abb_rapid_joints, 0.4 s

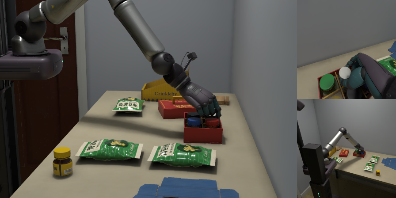R joints 23 63 -7 76 119 11 -77, 707 -259 67, 39 31 -87, 63 -78 0, 23, tips 15 19 125, 15 71 125, 6 45 63, -10 42 56, -22 42 50. Torso joints 726. Base. Camera 472 -1602 458, 2 97 -24, 100 -2 0
MoveAbsJ [22.5,62.5,-6.6,76.5,119.3,11.1,-77.4], vmax, fine, tool0;
g_MoveTo 23.4;
Set_thumb [15.2,19.3,124.6];
Set_index [15.3,70.5,125.2];
Set_middle [6.3,44.8,63.2];
Set_ring [-10.1,42.2,56.0];
Set_little [-21.9,41.7,50.5];
Set_torso [725.6];
Set_base [0.0,0.0,0.0];

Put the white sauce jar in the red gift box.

MoveAbsJ [22.4,62.5,-6.8,76.6,119.5,11.2,-77.5], vmax, fine, tool0;
g_MoveTo 9.3;
Set_thumb [14.6,19.3,124.6];
Set_index [15.3,69.6,125.2];
Set_middle [6.3,44.9,63.2];
Set_ring [-10.2,42.4,55.9];
Set_little [-21.6,41.7,50.3];
Set_base [0.0,-0.2,0.0];
